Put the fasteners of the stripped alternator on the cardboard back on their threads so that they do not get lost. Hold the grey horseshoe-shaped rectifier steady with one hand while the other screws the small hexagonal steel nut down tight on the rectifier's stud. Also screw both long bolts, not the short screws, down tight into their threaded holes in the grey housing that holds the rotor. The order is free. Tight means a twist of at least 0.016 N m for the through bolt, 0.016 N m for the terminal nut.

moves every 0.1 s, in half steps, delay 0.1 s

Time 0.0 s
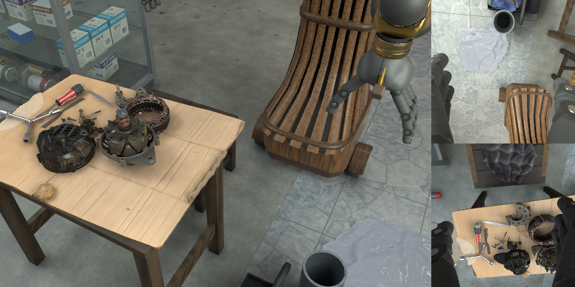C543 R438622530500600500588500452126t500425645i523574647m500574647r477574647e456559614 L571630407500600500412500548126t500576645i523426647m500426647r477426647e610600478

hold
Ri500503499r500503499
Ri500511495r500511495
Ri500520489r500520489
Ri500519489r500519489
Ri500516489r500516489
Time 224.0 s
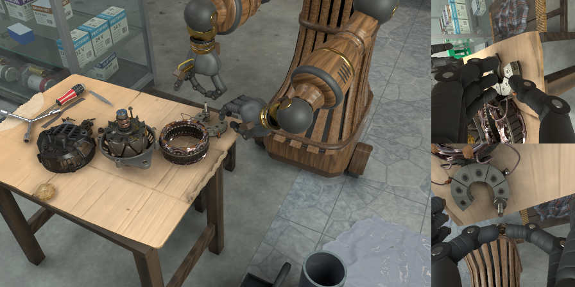C543 R489666477501600506422497563006t500486629i523585642m500510631r477592638e529623548 L507673460446555564535584458013t500516645i523485647m500485647r477486647e589607482

hold
hold
L499504502
L497508505
L494510506499500502500
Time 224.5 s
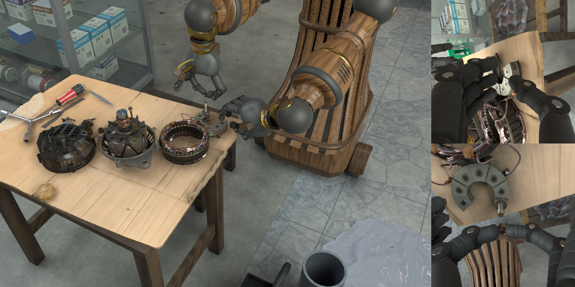C543 R489667477501600506422497563006t500486629i523585642m500510631r477592638e529623548 L506674460446555564536584458013t500516645i523485647m500485647r477486647e589607482

L493514507
L495516509
L495516509
L494512506
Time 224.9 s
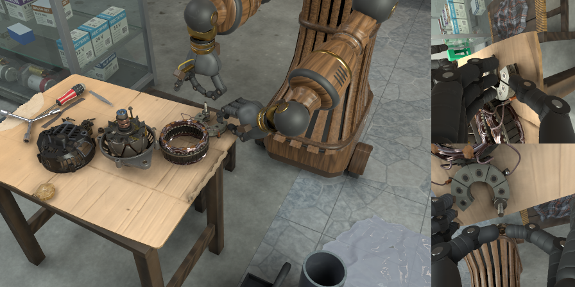C543 R489667477501600506422497563006t500486629i523585642m500510631r477592638e529623548 L505677461446554564535584458013t500516645i523485647m500485647r477486647e588606481

L495508504
hold
hold
hold
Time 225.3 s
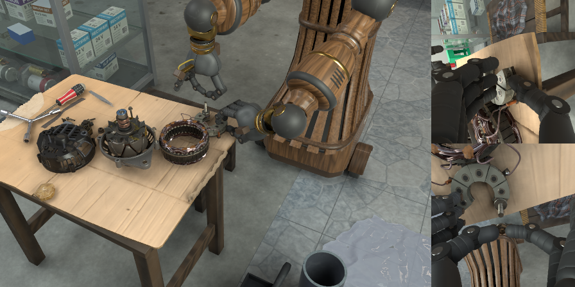C543 R489667477501600506422497563006t500486629i523585642m500510631r477592638e529623548 L504679462446555564535584458013t500516645i523485647m500485647r477486647e587604479

hold
Lt500495500i500506500m500506500r500506500
hold
Lt500497500i500506500m500506500r500506500
Lt500501500i500506500m500506500r500506500
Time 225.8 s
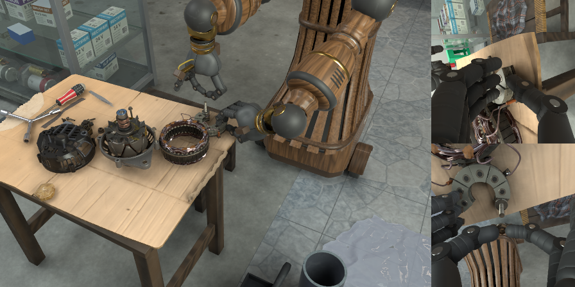C543 R489667477501600506422497563006t500486629i523585642m500510631r477592638e529623548 L504679462446555564535584458006t500513645i523490647m500490647r477490647e587604479

L499500502t500498499i500501499m500501499r500501499
Lt500493498i500502499m500502499r500502499
Lt500492498i500502499m500502499r500502499
Lt500495499i500501500m500501500r500501500
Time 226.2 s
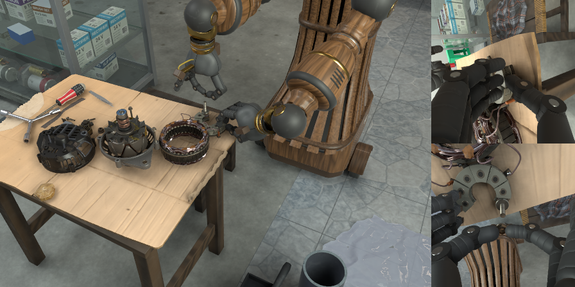C543 R489667477501600506422497563006t500486629i523585642m500510631r477592638e529623548 L504679462446555564535584458000t500511644i523493646m500493646r477493646e587604479

Rt500504498m500496498 L500500500
L500502500t500499500
hold
L500504500t500498499m500502499r500502499
